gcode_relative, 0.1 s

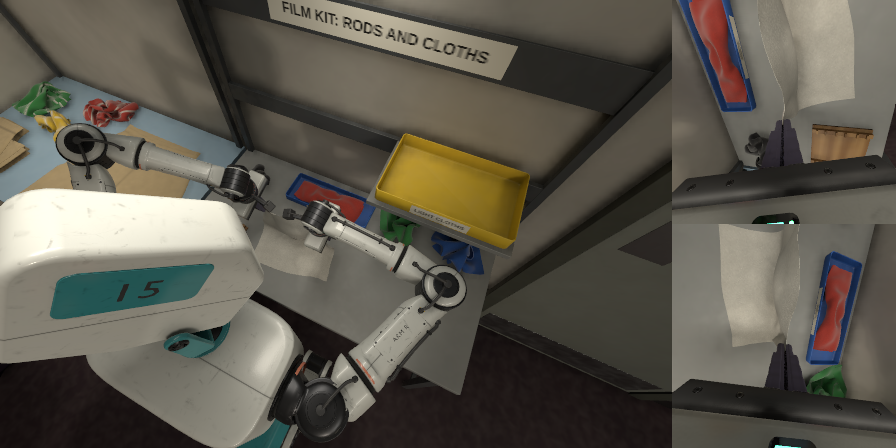R 453 -45 139, 30 8 -95, 95 -1 30, 2. L 456 196 139, 30 14 -94, -95 1 -30, 2. Base. Camera 77 -259 973, 44 22 -87, 43 -90 -1

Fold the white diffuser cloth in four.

T1 G91 G1 X-2.0 Y-0.6 Z-5.2 A0.1 B-0.4 C1.0 S0.4
T2 G91 G1 X-6.4 Y0.3 Z-3.1 A0.1 B-0.5 C0.5 S3.5
